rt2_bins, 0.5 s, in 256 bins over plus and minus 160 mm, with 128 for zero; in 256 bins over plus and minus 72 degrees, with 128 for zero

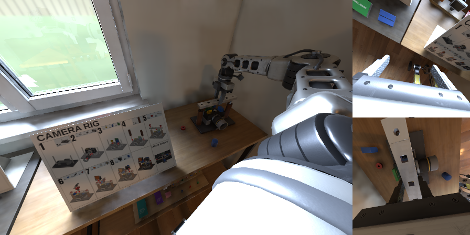R 388 -606 169, 1 3 -100, -94 35 0, 36. L 392 281 338, 15 0 -99, 0 -100 0, 110. Base. Head -40 41. Camera 104 -54 539, 58 -48 -66, -64 -76 0

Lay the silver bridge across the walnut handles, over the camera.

0 128 128 122 128 128 128 187 128 128 128 128 128 128 0 128 128 128 128 128
